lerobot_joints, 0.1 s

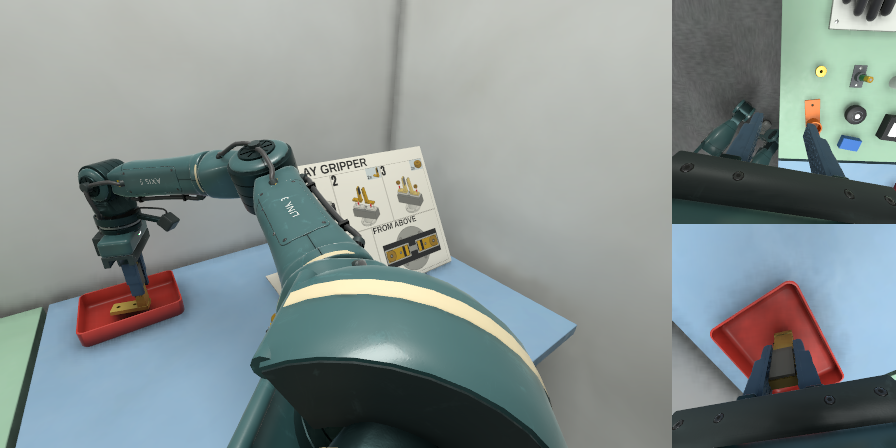R joints 109 57 -121 59 -72 82 -30, 524 -507 848, 0 2 -100, -47 88 1, 23. L joints 110 29 -89 84 -74 103 -90, 490 131 998, 0 1 -100, 56 -83 -1, 51. Torso joints 264. Base. Head -78 26. Camera 48 -90 1224, 19 -88 -44, -98 -21 0
{"right_j1.pos": 109.1, "right_j2.pos": 57.1, "right_j3.pos": -121.5, "right_j4.pos": 59.0, "right_j5.pos": -72.4, "right_j6.pos": 82.3, "right_j7.pos": -30.0, "right_grip.pos": 21, "left_j1.pos": 110.0, "left_j2.pos": 29.0, "left_j3.pos": -88.8, "left_j4.pos": 83.5, "left_j5.pos": -73.7, "left_j6.pos": 103.0, "left_j7.pos": -89.7, "left_grip.pos": 46, "t1.pos": 264.2, "forward.pos": 0.0, "left.pos": 0.0, "turn_left.pos": 0.0, "pan.pos": -78.1, "tilt.pos": 26.0}

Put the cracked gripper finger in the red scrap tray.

{"right_j1.pos": 108.0, "right_j2.pos": 57.3, "right_j3.pos": -121.4, "right_j4.pos": 59.3, "right_j5.pos": -72.5, "right_j6.pos": 81.0, "right_j7.pos": -29.9, "right_grip.pos": 9, "left_j1.pos": 110.0, "left_j2.pos": 29.0, "left_j3.pos": -88.8, "left_j4.pos": 83.5, "left_j5.pos": -73.7, "left_j6.pos": 103.0, "left_j7.pos": -89.7, "left_grip.pos": 46, "t1.pos": 264.3, "forward.pos": 0.0, "left.pos": 0.0, "turn_left.pos": 0.0, "pan.pos": -77.9, "tilt.pos": 26.0}
